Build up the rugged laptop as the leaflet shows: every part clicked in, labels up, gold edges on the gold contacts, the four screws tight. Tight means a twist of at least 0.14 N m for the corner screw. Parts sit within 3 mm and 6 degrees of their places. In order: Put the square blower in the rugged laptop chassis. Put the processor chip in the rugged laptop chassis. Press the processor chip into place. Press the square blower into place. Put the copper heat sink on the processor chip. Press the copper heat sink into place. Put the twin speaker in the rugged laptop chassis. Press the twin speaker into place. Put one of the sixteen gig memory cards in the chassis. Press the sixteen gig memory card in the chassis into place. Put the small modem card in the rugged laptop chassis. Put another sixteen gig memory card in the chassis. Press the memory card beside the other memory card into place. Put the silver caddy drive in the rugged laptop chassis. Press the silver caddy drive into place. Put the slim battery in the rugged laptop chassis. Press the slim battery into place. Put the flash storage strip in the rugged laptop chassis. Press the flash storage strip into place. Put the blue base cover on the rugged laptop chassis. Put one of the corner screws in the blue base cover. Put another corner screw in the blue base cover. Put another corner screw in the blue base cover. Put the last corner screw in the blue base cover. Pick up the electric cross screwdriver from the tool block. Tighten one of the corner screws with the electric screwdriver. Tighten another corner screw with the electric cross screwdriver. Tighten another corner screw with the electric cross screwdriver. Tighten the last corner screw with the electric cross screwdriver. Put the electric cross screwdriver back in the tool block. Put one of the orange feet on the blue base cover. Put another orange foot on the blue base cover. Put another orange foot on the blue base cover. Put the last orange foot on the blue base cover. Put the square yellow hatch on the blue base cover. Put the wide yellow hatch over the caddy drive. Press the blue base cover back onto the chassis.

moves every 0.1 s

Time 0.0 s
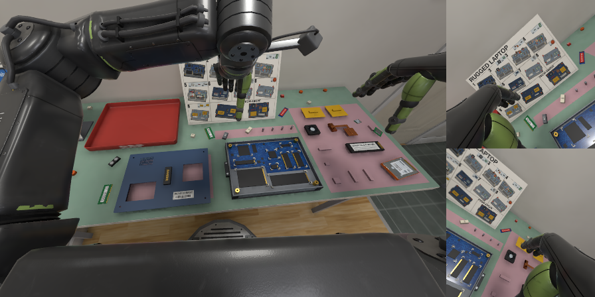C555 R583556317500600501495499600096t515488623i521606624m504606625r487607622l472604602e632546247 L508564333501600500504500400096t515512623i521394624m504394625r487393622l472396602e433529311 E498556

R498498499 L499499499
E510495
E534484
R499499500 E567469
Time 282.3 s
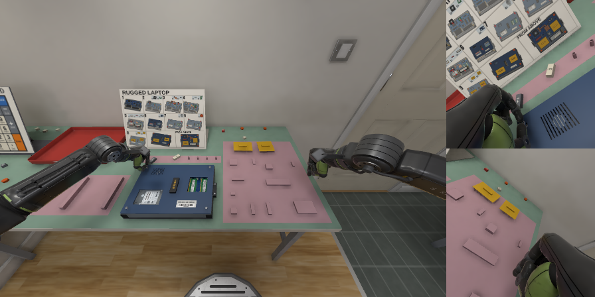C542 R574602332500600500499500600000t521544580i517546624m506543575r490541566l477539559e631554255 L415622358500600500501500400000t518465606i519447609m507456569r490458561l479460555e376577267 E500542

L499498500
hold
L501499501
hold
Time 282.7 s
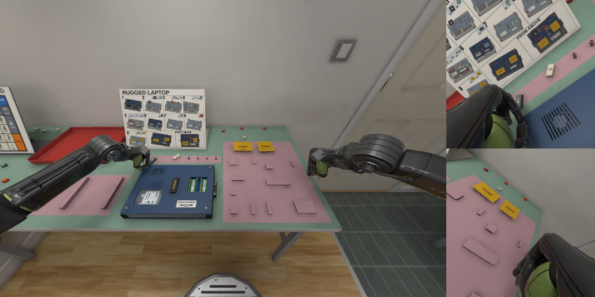C542 R574602332500600500499500600000t521544580i517546624m506543575r490541566l477539559e631554255 L415622358500600500500500400000t518465606i519447609m507456569r490458561l479460555e376577267 E500542

L500500499
L500501499
L500501499
L500501499
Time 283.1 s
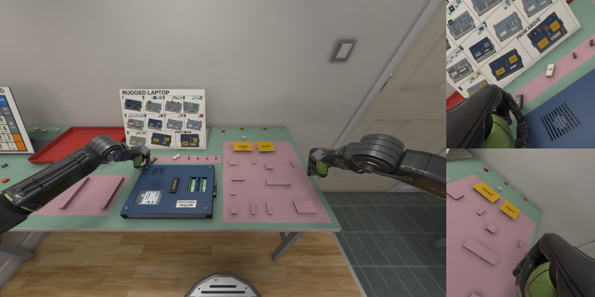C542 R574602332500600500499500600000t521544580i517546624m506543575r490541566l477539559e631554255 L415622358500600500500500400000t518465606i519446609m507456569r490458561l479460555e377577267 E500542

L500499499
hold
hold
hold
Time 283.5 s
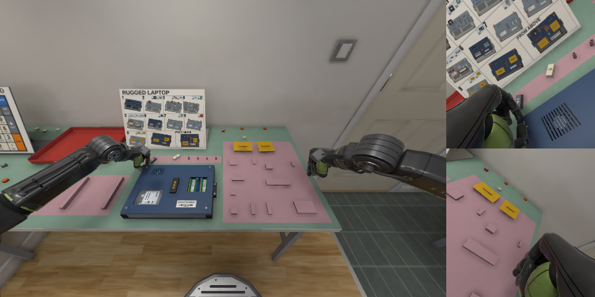C542 R574602332500600500499500600000t521544580i517546624m506543575r490541566l477539559e631554255 L415622358500600500500500400000t518465606i519447609m507456569r490458561l479460555e377577267 E500542

hold
hold
hold
L500498499
L499498498
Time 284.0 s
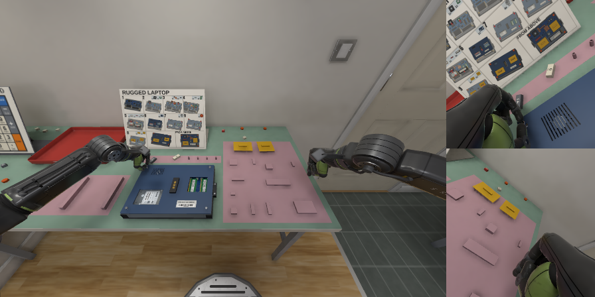C542 R574602332500600500499500600000t521544580i517546624m506543575r490541566l477539559e631554255 L415622358500600500500500400000t518465606i519447609m507456569r490458561l479460555e377577267 E500542

L499498497
L499499497t500498500i500504497
hold
L499500499
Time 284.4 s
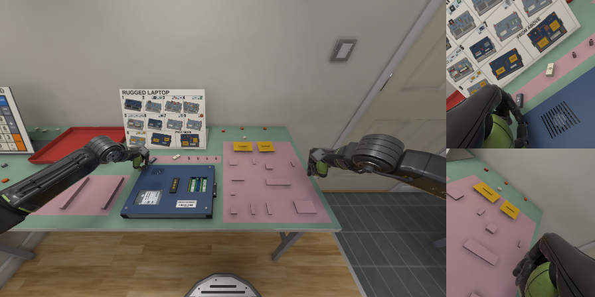C542 R574602332500600500499500600000t521544580i517546624m506543575r490541566l477539559e631554255 L414622357500600500500500400000t517466607i519447608m507456569r490458561l479460555e376577266 E500542

L500501499
L500501499
L500499499
hold
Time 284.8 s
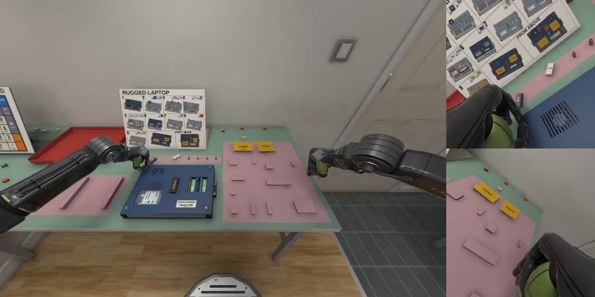C542 R574602332500600500499500600000t521544580i517546624m506543575r490541566l477539559e631554255 L414622357500600500500500400000t517466607i519448607m507456569r490458561l479460555e376577266 E500542

hold
hold
hold
Lt500496498i500502500
hold
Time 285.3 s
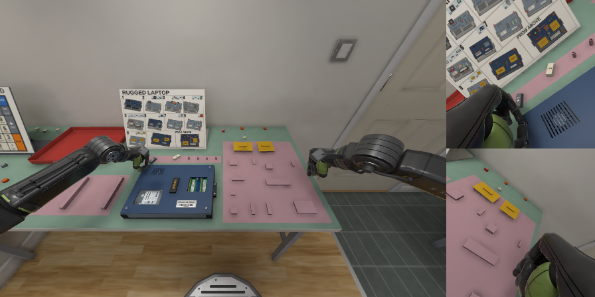C542 R574602332500600500499500600000t521544580i517546624m506543575r490541566l477539559e631554255 L414622357500600500500500400000t517466607i519448607m507456569r490458561l479460555e376577266 E500542

L500498500
L501498500
L502498500
L502499499
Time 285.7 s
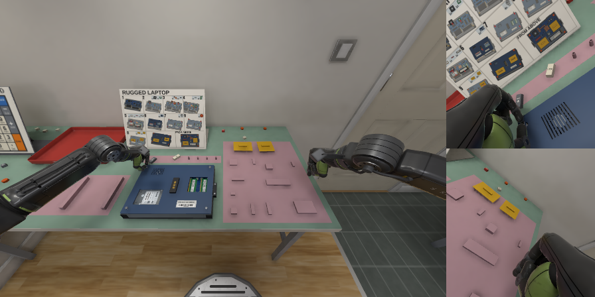C542 R574602332500600500499500600000t521544580i517546624m506543575r490541566l477539559e631554255 L415622358500600500500500400000t517465607i519447609m507456569r490458561l479460555e376577267 E500542

L501500499
hold
L500501499
hold
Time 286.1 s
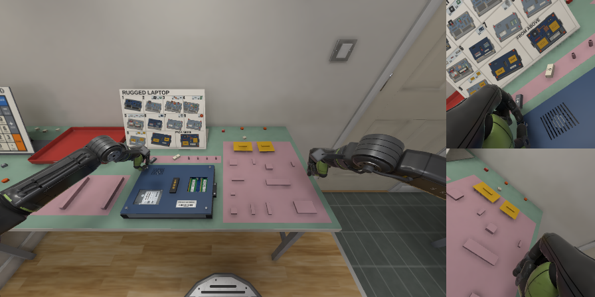C542 R574602332500600500499500600000t521544580i517546624m506543575r490541566l477539559e631554255 L415622358500600500500500400000t517465607i519447609m507456569r490458561l479460555e376577267 E500542

L500499499
hold
hold
hold
